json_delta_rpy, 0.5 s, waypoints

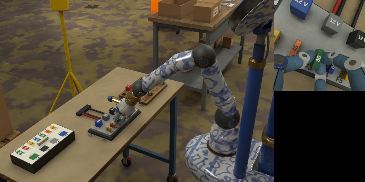R 560 153 55, 55 -1 -83, -2 -100 0, 2, tips 0 -15 145, 6 4 144, -3 4 144. Base. Camera -268 1287 1023, 46 -73 -50, -86 -51 -3

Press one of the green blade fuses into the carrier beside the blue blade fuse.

{"arm": {"position": {"x": 0.3, "y": 0.5, "z": -10.5}, "grip": 0.26, "thumb": {"thumb_x": 0.0, "thumb_y": 31.5, "thumb_z": -22.0}, "index": {"index_x": -34.4, "index_y": -20.5, "index_z": -36.5}, "middle": {"middle_x": 33.5, "middle_y": -21.5, "middle_z": -38.0}}}
